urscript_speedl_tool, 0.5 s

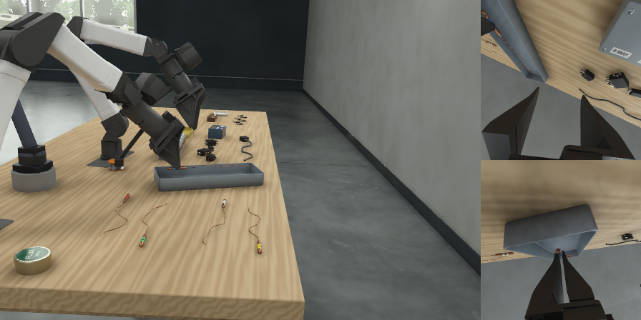R -156 325 1113, 71 67 23, -30 -1 95, 7. L -136 256 1312, 59 76 -26, 5 29 96, 75. Camera 377, 1 26 96, 100 -4 0

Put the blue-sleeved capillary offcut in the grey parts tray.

speedl(in_tool([0.050, -0.009, 0.040, 0.03, 0.05, -0.02]), a=5) # right
rq_move(255) # right
speedl(in_tool([0.000, 0.000, 0.000, 0.00, 0.00, 0.00]), a=5) # left
rq_move(0) # left
